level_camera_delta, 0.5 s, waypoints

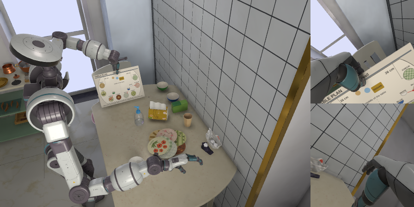R 171 1260 908, 66 75 9, 74 -66 9, 107, tips 21 -6 153, 30 121 155, 6 122 154. L -398 1179 1889, 0 100 0, 35 0 -94, 0, tips 22 -53 152, 30 -72 155, 6 -72 154. Base. Camera 1441, -3 64 77, 100 4 0

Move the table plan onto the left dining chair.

R500500500500500500501t500500500m500500500 L497503507501500500500t501490496i499508497m500504498 B500500500
